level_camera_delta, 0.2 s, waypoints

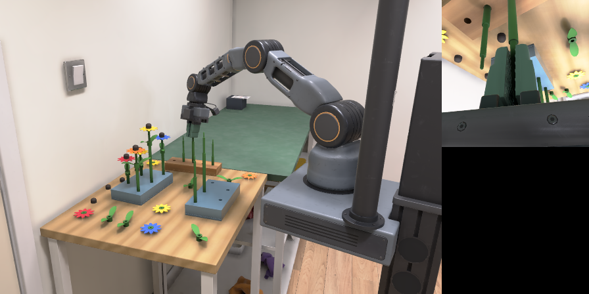R -104 397 1358, -14 97 -18, 79 0 -61, 6. Base. Camera 544, 0 31 95, 100 -1 0

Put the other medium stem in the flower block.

R500500500500500500494 B500500500
